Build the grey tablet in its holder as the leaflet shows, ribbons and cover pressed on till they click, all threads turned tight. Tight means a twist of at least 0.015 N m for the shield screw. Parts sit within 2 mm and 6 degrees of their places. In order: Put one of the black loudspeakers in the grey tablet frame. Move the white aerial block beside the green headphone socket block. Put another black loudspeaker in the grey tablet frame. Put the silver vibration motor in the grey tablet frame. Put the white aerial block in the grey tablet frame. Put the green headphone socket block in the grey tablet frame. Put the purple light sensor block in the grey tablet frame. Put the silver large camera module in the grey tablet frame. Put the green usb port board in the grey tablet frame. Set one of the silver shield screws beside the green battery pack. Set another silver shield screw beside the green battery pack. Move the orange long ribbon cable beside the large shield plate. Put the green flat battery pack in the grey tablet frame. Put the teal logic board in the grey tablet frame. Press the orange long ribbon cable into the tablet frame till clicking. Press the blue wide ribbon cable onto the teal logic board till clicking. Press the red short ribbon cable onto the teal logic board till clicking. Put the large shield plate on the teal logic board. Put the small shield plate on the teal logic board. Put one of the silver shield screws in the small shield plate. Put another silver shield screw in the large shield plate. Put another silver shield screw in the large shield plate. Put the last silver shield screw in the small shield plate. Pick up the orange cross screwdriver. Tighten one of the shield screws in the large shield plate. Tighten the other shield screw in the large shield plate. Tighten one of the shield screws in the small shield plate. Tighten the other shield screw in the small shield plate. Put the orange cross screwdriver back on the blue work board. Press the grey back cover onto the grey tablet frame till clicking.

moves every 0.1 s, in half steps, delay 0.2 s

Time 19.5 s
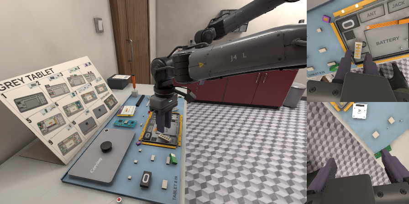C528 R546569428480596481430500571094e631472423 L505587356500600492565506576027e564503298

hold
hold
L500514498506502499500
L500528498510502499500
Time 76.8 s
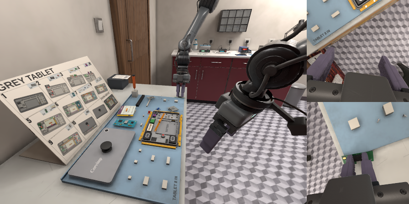C528 R537599447492593463409508540018e577473501 L537571323484596523582500557093e614470279

R500496502e469486513
R501482508e485478515
R503470510e498474518
R500470502500504498500
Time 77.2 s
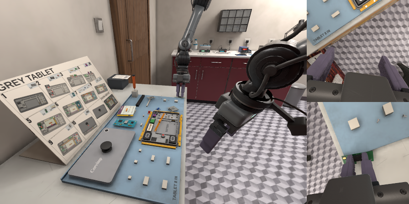C528 R536599448492593463409508540018e569470504 L537571323484596523582500557093e614470279

R495472484499514494500
R482474455501536486500
R474480430504556478500
R468490412504570474500
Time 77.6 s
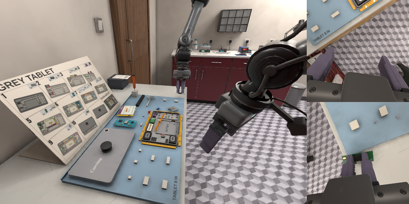C528 R536592448492593463411510544018e569466507 L537571323484596523582500557093e614470279

R466498407503576472500
R463500405505580471500
R463500405506582473500
R466500407506582477500
